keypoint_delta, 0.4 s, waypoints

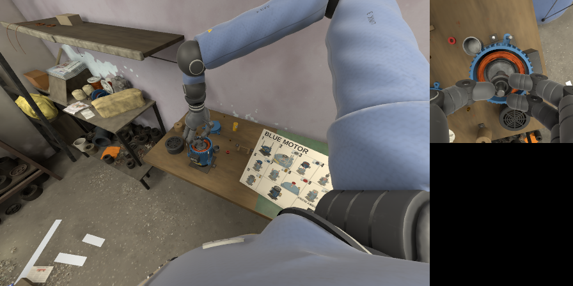R -71 517 470, 0 100 0, -74 0 -68, 15, tips 0 -20 158, 15 18 160, -15 18 160. Base. Head -20 49. Camera 712, 0 76 65, 100 0 0

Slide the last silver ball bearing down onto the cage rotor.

R500511500503501503497501497t500500500i500500500m500500500 B500500500 E500500
